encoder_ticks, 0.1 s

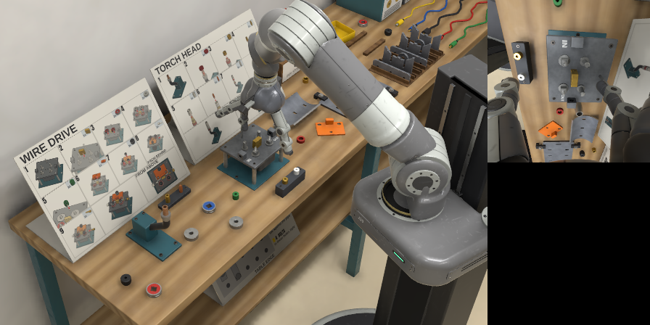R joints 35 40 -57 116 33 55 -62, 136 -480 995, 1 -5 -100, 31 -95 5, 126, tips 0 -92 176, 30 125 157, 0 57 185, -30 125 157. Torso joints 836. Base. Camera 954 731 2221, -39 -62 -68, -85 53 0
2447,2499,1399,3373,2423,2677,1338,126,0,-92,176,30,125,157,0,57,185,-30,125,157,836,0,0,2048

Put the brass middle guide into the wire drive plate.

2449,2506,1401,3358,2424,2682,1343,152,0,-89,176,30,125,157,0,102,169,-30,125,157,836,0,0,2048
